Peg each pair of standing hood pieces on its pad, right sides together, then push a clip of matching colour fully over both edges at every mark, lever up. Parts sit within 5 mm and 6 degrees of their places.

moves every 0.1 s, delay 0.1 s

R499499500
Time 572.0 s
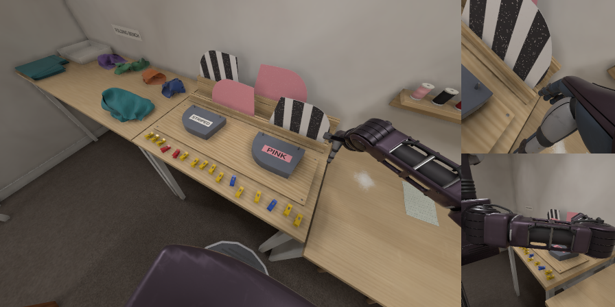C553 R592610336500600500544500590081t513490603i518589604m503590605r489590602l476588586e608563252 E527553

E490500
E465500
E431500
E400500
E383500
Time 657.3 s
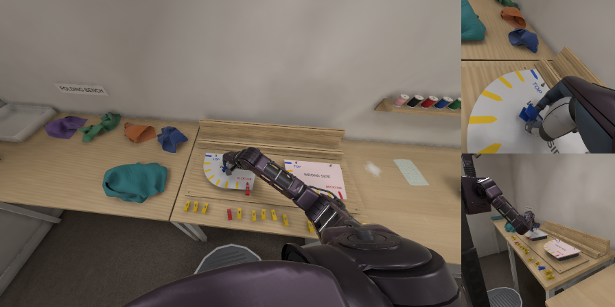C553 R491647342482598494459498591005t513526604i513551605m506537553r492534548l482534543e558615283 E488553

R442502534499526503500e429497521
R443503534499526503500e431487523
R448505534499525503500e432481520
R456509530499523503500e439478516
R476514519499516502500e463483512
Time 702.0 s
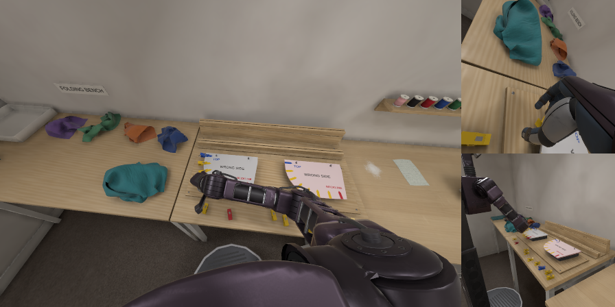C553 R472648309504599513416496554021t513516604i513562605m506537562r492534555l481534549e556614286 E488553

R504532467509470493500l501499501
R503530477506478495500
R502523486504486496500
R500513494502493498500
hold
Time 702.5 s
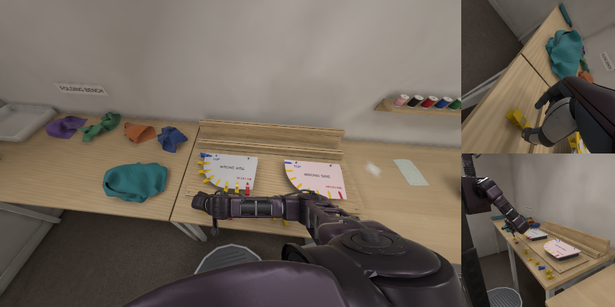C553 R473659300506596526403500523021t513516604i513562605m506537562r492534556l482533550e560614284 E488553

hold
hold
R499508499t500505500i500496500
R499515499499501500500
R499518499t500505500i500495500
R499515500t500504500i500495500
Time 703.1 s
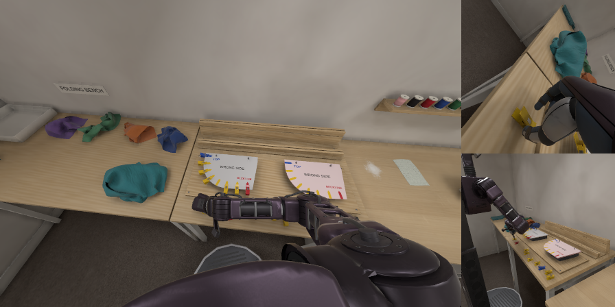C553 R473663299506597525403500523015t513520604i513559605m506537562r492534556l482533550e560615282 E488553

R499510499t500504500
R499505499t500504500i500495500
Rt500504500i500495500
Rt500504500i500495500
Rt500505500i501494500
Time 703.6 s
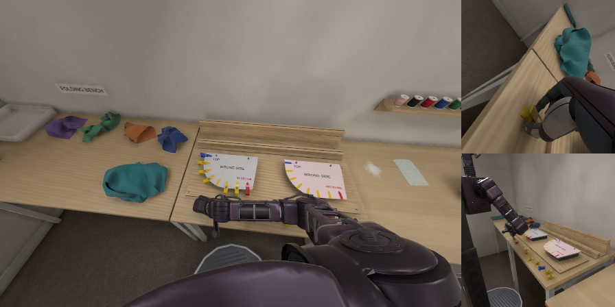C553 R473666299506597525403500523007t513525605i513553606m506537562r492534556l482533550e560616282 E488553

R500500500t500503499i501496499
R500494500t501507498i502492497m500500499r500500498l500500499
R501486502499501500500t501512496i502487495m500500497l500500498
R505476512495505502500t501511497i501490497r500500497l501500498
R511471523490511504500t501507498i501495498m500500497l501500498
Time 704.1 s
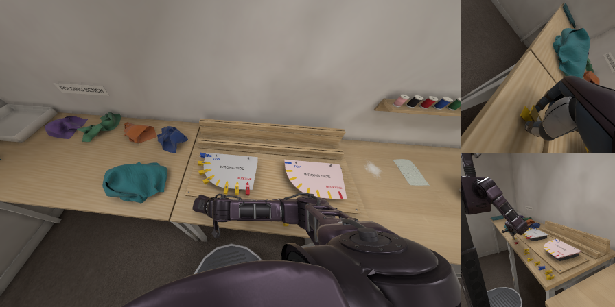C553 R474663300506597524403500524005t513526605i513551605m506537560r492534554l482533549e561614283 E488553

R515472532485515506500t501505499i501496499m500500497r500500498l501500498
R517477534484516506500r500500498l500500498
R514486529487513505500m500500498r500500498
R510495520492508504500i500494498r500501498l500501499
R505500511496504502500
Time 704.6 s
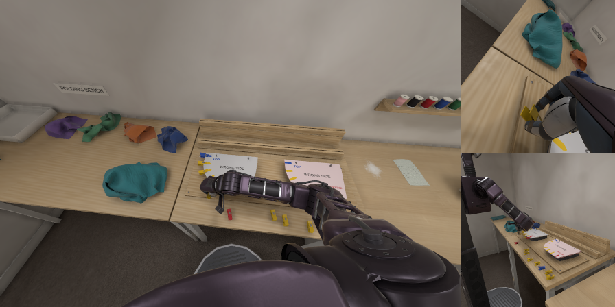C553 R480653313500600501411499545006t513526605i513552606m506537557r492534551l482533546e567608289 E488553

hold
hold
hold
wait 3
R499501499
hold
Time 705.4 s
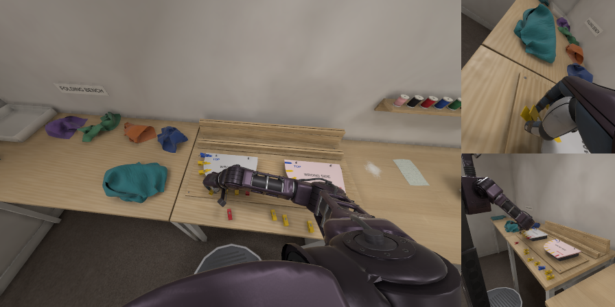C553 R481653315499600499412499547006t513526605i513552605m506537556r492534550l482534545e568607289 E488553

hold
hold
R502499506
R505499511501499499500
R505498512
R503499508
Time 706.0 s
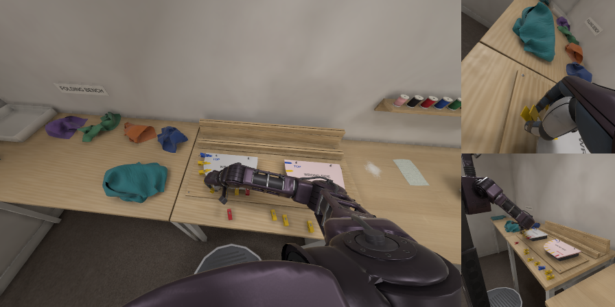C553 R483653318500600500411500546006t513526605i513552605m506537556r492534550l482534545e568606290 E488553

hold
R500501501
R500504500
R500506501
R501505503t500506498
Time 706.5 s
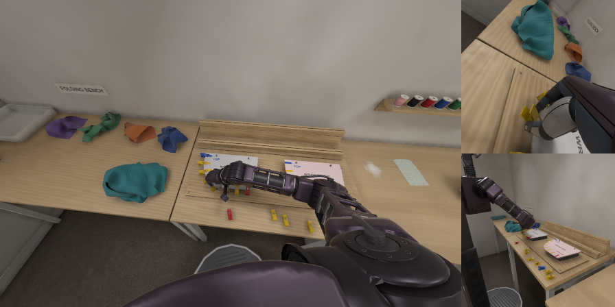C553 R483654319499600500411500546006t514526605i513552605m506537556r492534550l482534545e569606290 E488553

R502502504t499508497i501494498r500501499l500500499
R501500503t499506498i501496499
Ri501495499
Rt500505499
Rl500500501
hold
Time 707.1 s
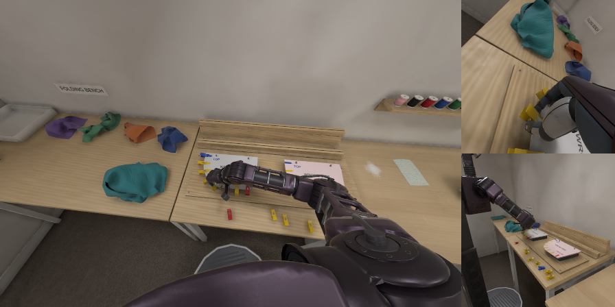C553 R484654320500600500411500546007t513526604i513553605m506537556r492535549l482534545e569606291 E488553

Rt500503499i500498499
R500499500t500501500i500501500l500500499
Rt500498500i500502500l500500499
R499498500t500496500i500504500
R498494498t500491500i500509500m500500502r500500501l500500501
R498486496m500499503r500498503l501499502
R503481487502496499500m500500504l501498503
R512480474505488498500m499500504r500499503
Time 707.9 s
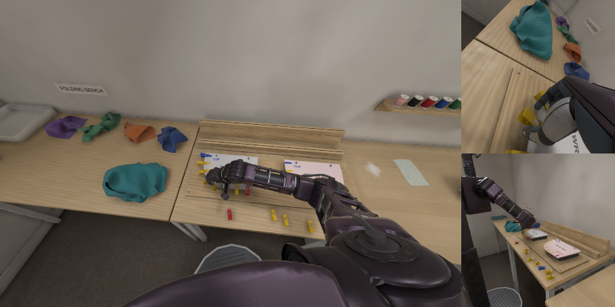C553 R484650319500600501411499545020t513517605i513562605m506536559r492534552l482533547e570604291 E488553

R523485458508479497500l500500501
R532493446511471497500r500500502l500500501
R533508445513467497500m500500501l500500501
R527528454513468498500r500500502l500500501
R518537469510474499500l500500501
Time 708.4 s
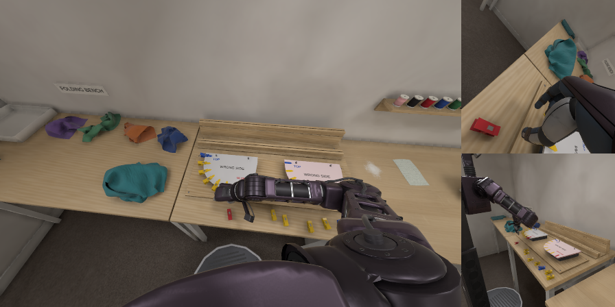C553 R497650298499598520400499502021t513516605i513563605m505536562r492534554l482532548e586598284 E488553

R510534482507482499500
R505522492504489499500
R501510497l500501501
hold
hold
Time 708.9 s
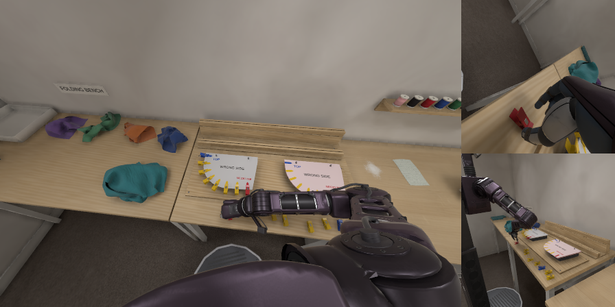C553 R500660293496597526401500484021t513516605i513563605m505536562r492534555l482533550e588598282 E488553

R499500500
hold
hold
R499500501
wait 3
R498507499500500501500t500505500i500495500
R498514499
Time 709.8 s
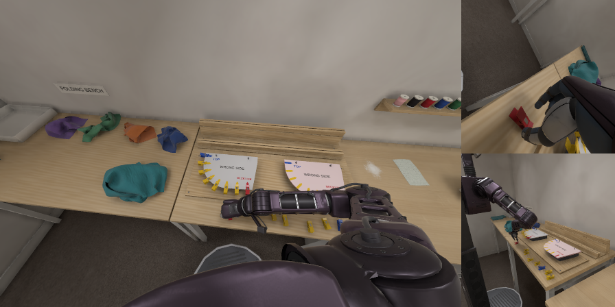C553 R500661294496597526401500484019t513517605i513562606m505536562r492534555l482533550e587599282 E488553

R499517499t500505500i500495500
R500515500t500504500i500495500
R500510500t500504500i500495500
R499505499t500504500i500495500
Rt500504500i500494500
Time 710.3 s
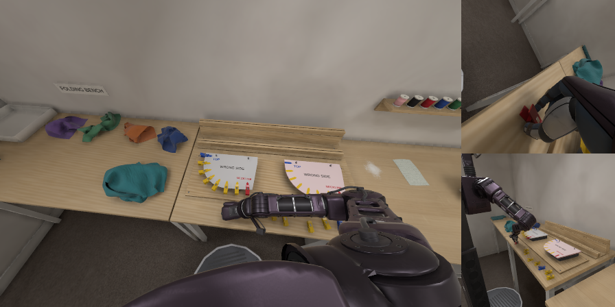C553 R500666294495597526401499484009t513524605i513554606m505536562r492534555l482533550e586601281 E488553

Rt500505500i500494500
Rt500505500i501493500
R500500500t500504499i501494498
R500492500t501509497i502490496m500500498r500500498l500500498
R500482500t501513495i502487494m500500497l501500498
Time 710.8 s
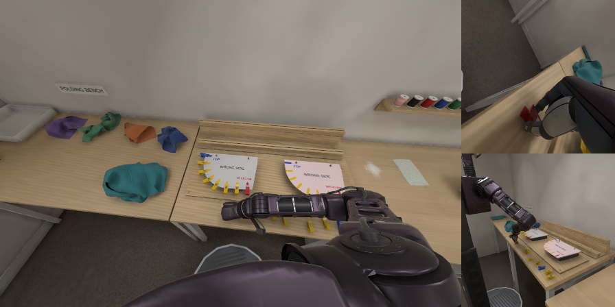C553 R500666293495597526401499484006t513525605i513551606m505537562r492534555l482533550e586601281 E488553

R499475500t501510497i501492497r500500497
R499475500t500506498i500495498m500500497l501500498
R499484500r500500498
R499493500m500500497r500500498l500500498
Rt501506499
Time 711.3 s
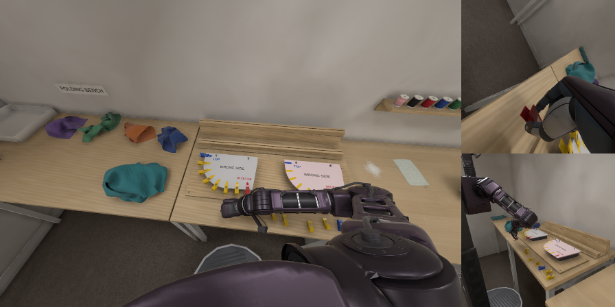C553 R500657293495597526401499484006t512526604i513551605m505537558r492534551l483533547e588597282 E488553

hold
hold
B500498499
Ri501495499r499501499l500501499 B499492495
B497482489
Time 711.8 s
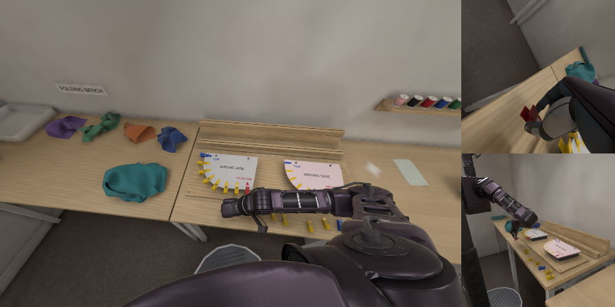C553 R500657293495597526401499484006t513526605i513551605m505537556r492534550l482533546e589597282 E488553

B494471483
B493461477
B491454472
B490448469
B489444467
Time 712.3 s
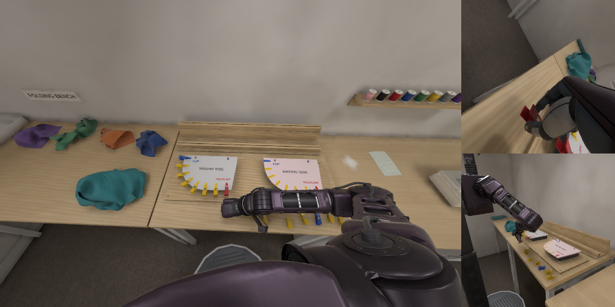C553 R500657293495597526401499484006t513526605i513552606m505537556r491534550l482534545e589597282 E488553

R499499499 B489440464
B488439463
B488439463
B488441465
B490446468
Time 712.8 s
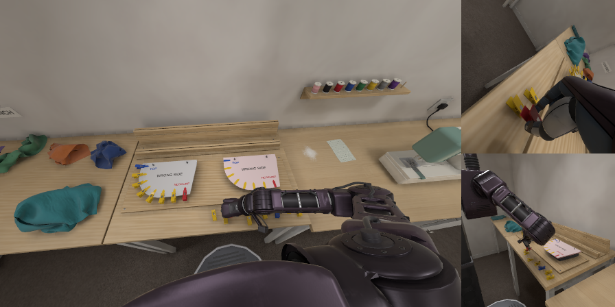C553 R500657293495597526401499484006t513526605i513552606m505537556r491534550l482534545e588597282 E488553

B491451470
B492458474
B493466479
B496475485
B498485491
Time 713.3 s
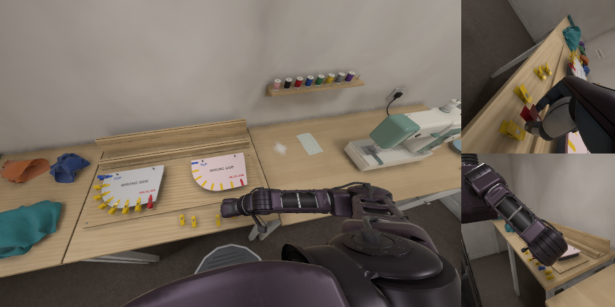C553 R499657293495597526401499484006t513526605i513552606m505537556r491534550l482534545e587598282 E488553

hold
hold
hold
hold
hold
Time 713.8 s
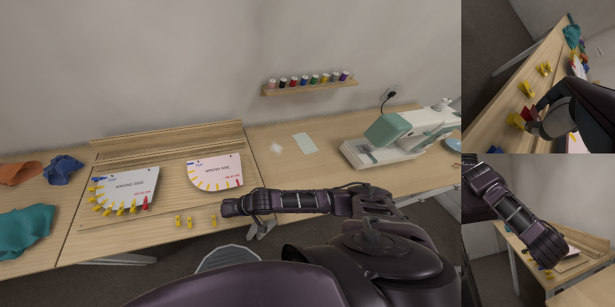C553 R500657293495597526401499484006t513526605i513552606m505537556r491534550l482534545e589598282 E488553

hold
hold
hold
R502498506498499499500
R506497513496498499500
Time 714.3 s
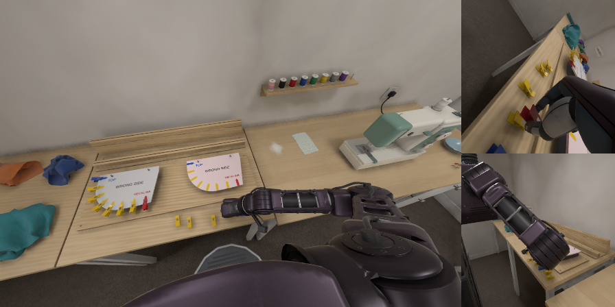C553 R500656294495597525401499484006t513526605i513552606m505537556r491534550l482534545e588597283 E488553

R513494524491496498500
R517492533487494497500
R520491541485494496500t501507498i500494498r500501500
R519492540486495496500t501508498i501492498
R515494531489496498500t501506498i501494498
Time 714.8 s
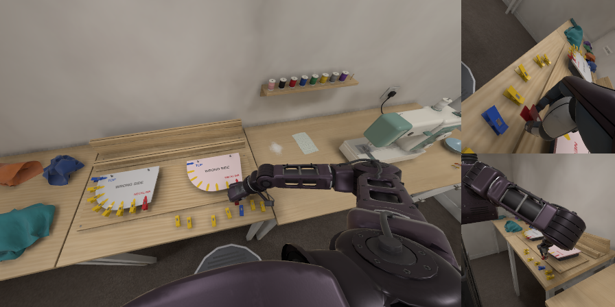C553 R509653309499600506403501476006t513526605i513552606m505537556r491535550l482534545e588584295 E488553

R509497520493497499500t501506498
R504500509t501508498i501492498m500500499r500500499
Rt501506499i501495499
hold
Rr500500501
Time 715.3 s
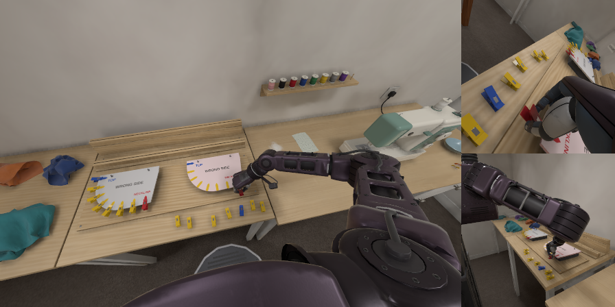C553 R511653314500600500404500473006t513526605i513552606m505537555r492535549l482534545e587582297 E488553

Rt500506498i500494498m500500501
hold
hold
R500500498
hold
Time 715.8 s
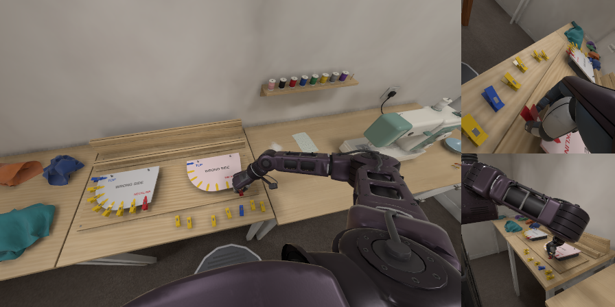C553 R511653314500600500404500474006t513526604i513552605m505537556r492535550l482534545e587582296 E488553

hold
hold
R497499507499499500500
R495499513499498500500
R495499514
R496499509
